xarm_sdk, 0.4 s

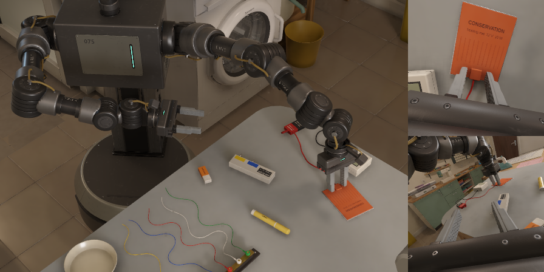R 433 331 118, 5 100 -6, 99 -5 -13, 58. L 569 750 18, 17 11 -98, 54 -84 0, 34. Camera 1789 487 1402, -71 -7 -70, -8 100 -2
right.set_servo_cartesian([433.0, 330.9, 118.0, -116.2, -81.8, 23.4])
right.set_gripper_position(450)
left.set_servo_cartesian([569.1, 749.8, 17.8, 179.8, -11.8, 32.7])
left.set_gripper_position(264)

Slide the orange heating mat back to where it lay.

left.set_servo_cartesian([569.1, 749.7, 19.5, 179.7, -12.0, 32.9])
left.set_gripper_position(449)
